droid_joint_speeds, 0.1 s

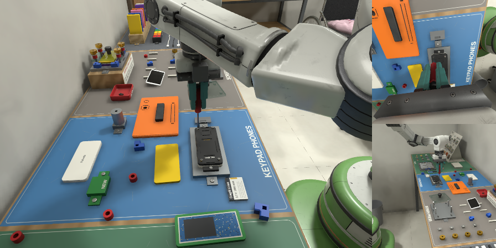R joints -71 58 101 124 -58 -99 -149, 637 1 911, 0 0 -100, -100 -10 0, 15. Torso joints 502. Base. Camera 660 476 1208, 1 -79 -61, -100 1 -4

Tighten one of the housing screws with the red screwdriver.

[-0.01, -0.02, 0.04, 0.01, 0.03, 0.01, -0.01, 1.00, 0.000, 0.000, 0.000, 0.00]
